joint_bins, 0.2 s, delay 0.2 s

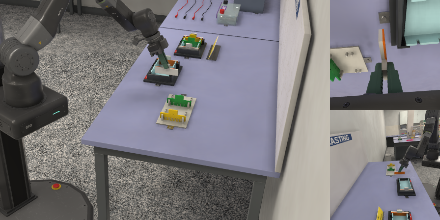R joints -76 48 88 -40 33 83, 332 546 108, 41 19 -89, -42 91 -1, 7. Torso joints 515. Base. Camera 1400 -850 945, -52 68 -52, 78 62 4

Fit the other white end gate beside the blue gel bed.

125 132 128 124 126 136 0 128 128 128 128
